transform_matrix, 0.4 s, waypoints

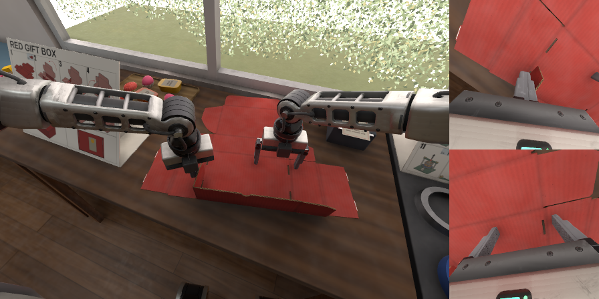R 499 -92 15, 0 0 -100, 0 -100 0, 110. L 402 137 52, 9 0 -100, 38 -92 3, 0. Base. Head 8 50. Camera 113 11 500, 64 9 -76, 15 -99 0
right matrix: 1.000 -0.001 0.001 0.499 -0.001 -1.000 0.000 -0.092 0.001 0.000 -1.000 0.015; gripper: 0.110
left matrix: 0.919 0.384 0.090 0.402 0.386 -0.923 0.000 0.137 0.083 0.034 -0.996 0.052; gripper: 0.000
base: 0.000 0.000 0.000
head: 0.146 0.864

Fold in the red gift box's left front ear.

right matrix: 1.000 -0.001 0.000 0.499 -0.001 -1.000 0.000 -0.092 0.000 0.000 -1.000 -0.002
left matrix: 0.991 0.099 0.087 0.392 0.099 -0.995 0.001 0.090 0.087 0.008 -0.996 0.053; gripper: 0.001
